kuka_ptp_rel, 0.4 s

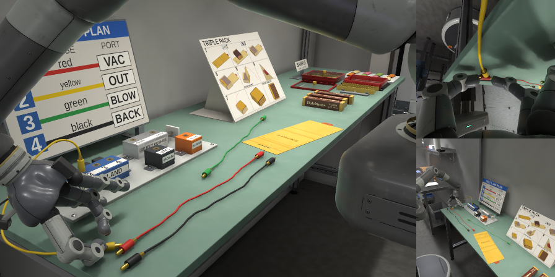R joints -45 66 -18 69 -28 105 48, 496 248 21, -44 -49 -75, 65 -75 11, 22, tips 0 -24 158, 30 125 157, 0 22 160, -30 123 159. Torso joints 802. Camera 14 598 406, 58 -75 -34, -79 -61 1

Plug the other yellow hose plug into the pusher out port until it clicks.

PTP_REL {A1 0.23, A2 1.20, A3 0.16, A4 -0.66, A5 0.48, A6 -0.75, A7 0.42}
GRIP(22.3)
